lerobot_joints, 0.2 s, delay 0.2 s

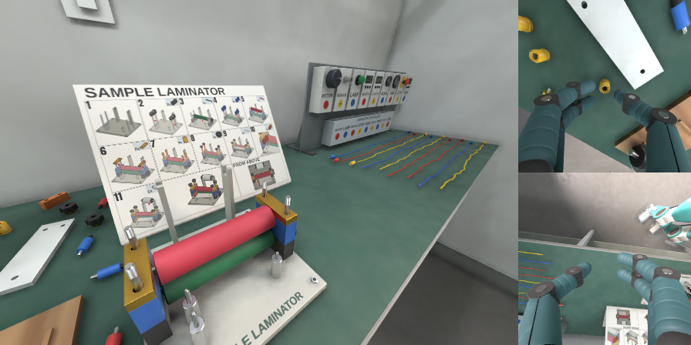R joints 136 96 -123 110 112 -82 -104, 388 -382 275, 0 0 -100, -71 70 0, 34, tips 0 -26 145, 12 25 147, -12 25 147. L joints 53 94 -66 111 -92 66 -74, 362 432 49, 0 1 -100, -28 -96 -1, 23, tips 0 21 145, 12 -20 147, -12 -19 147. Torso joints 481. Base. Head 0 26. Camera 200 0 267, 90 0 -44, 0 -100 0
{"right_j1.pos": 135.9, "right_j2.pos": 95.9, "right_j3.pos": -122.6, "right_j4.pos": 110.3, "right_j5.pos": 112.5, "right_j6.pos": -82.4, "right_j7.pos": -103.8, "right_grip.pos": 27, "right_thumb_x.pos": 0.0, "right_thumb_y.pos": -25.9, "right_thumb_z.pos": 145.3, "right_index_x.pos": 11.5, "right_index_y.pos": 24.8, "right_index_z.pos": 146.8, "right_middle_x.pos": -11.5, "right_middle_y.pos": 24.8, "right_middle_z.pos": 146.6, "left_j1.pos": 52.8, "left_j2.pos": 93.6, "left_j3.pos": -65.6, "left_j4.pos": 111.2, "left_j5.pos": -92.4, "left_j6.pos": 65.6, "left_j7.pos": -73.9, "left_grip.pos": 18, "left_thumb_x.pos": 0.0, "left_thumb_y.pos": 20.7, "left_thumb_z.pos": 145.3, "left_index_x.pos": 11.5, "left_index_y.pos": -19.8, "left_index_z.pos": 146.8, "left_middle_x.pos": -11.5, "left_middle_y.pos": -19.4, "left_middle_z.pos": 146.8, "t1.pos": 480.7, "forward.pos": 0.0, "left.pos": 0.0, "turn_left.pos": 0.0, "pan.pos": 0.0, "tilt.pos": 25.8}

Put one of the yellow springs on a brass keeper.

{"right_j1.pos": 135.9, "right_j2.pos": 95.9, "right_j3.pos": -122.6, "right_j4.pos": 110.3, "right_j5.pos": 112.5, "right_j6.pos": -82.4, "right_j7.pos": -103.8, "right_grip.pos": 27, "right_thumb_x.pos": 0.0, "right_thumb_y.pos": -26.2, "right_thumb_z.pos": 145.2, "right_index_x.pos": 11.5, "right_index_y.pos": 24.9, "right_index_z.pos": 147.1, "right_middle_x.pos": -11.5, "right_middle_y.pos": 24.9, "right_middle_z.pos": 146.9, "left_j1.pos": 50.9, "left_j2.pos": 91.3, "left_j3.pos": -66.5, "left_j4.pos": 109.8, "left_j5.pos": -94.6, "left_j6.pos": 63.5, "left_j7.pos": -73.1, "left_grip.pos": 11, "left_thumb_x.pos": 0.0, "left_thumb_y.pos": 16.7, "left_thumb_z.pos": 145.3, "left_index_x.pos": 11.5, "left_index_y.pos": -14.8, "left_index_z.pos": 146.8, "left_middle_x.pos": -11.5, "left_middle_y.pos": -14.4, "left_middle_z.pos": 146.8, "t1.pos": 480.7, "forward.pos": 0.0, "left.pos": 0.0, "turn_left.pos": 0.0, "pan.pos": -0.1, "tilt.pos": 25.8}
